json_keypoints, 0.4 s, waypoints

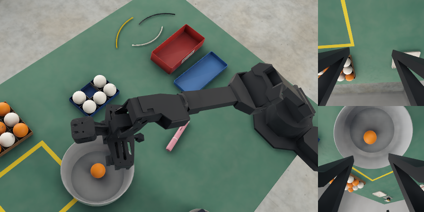R 283 92 954, 12 24 -96, -87 49 2, 54. L 395 439 965, 4 0 -100, 4 100 0, 66. Camera 50 303 1764, 27 -43 -86, -65 -74 16
{"right": {"points": [268.6, 62.6, 1069.7, 315.0, 73.8, 953.5, 250.7, 110.2, 954.8]}, "left": {"points": [390.3, 439.4, 1084.7, 396.5, 482.1, 964.8, 393.2, 396.1, 964.9]}}

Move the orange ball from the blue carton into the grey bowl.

{"done": true}
